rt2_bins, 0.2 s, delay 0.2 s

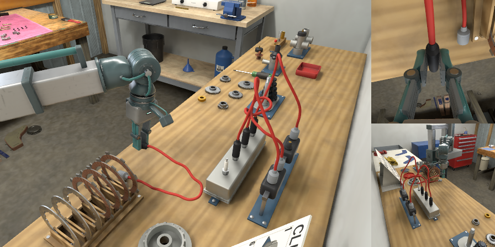R 503 -482 950, -9 9 -99, -95 31 11, 15. Base. Camera -3 -822 1438, 76 30 -58, 37 -93 0

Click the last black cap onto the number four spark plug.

0 134 126 146 103 142 118 255 128 128 128
